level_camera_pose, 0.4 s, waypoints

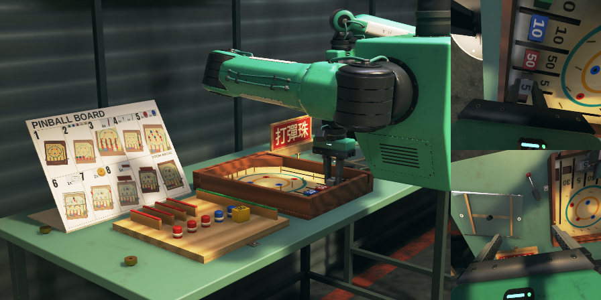R 358 270 1927, 0 100 1, -67 0 -74, 110. L 290 489 1648, 0 100 0, -73 0 68, 25. Base. Camera 519, -1 23 97, 100 2 0
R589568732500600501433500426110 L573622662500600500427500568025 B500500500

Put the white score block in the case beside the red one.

L572625662500600500427500568000
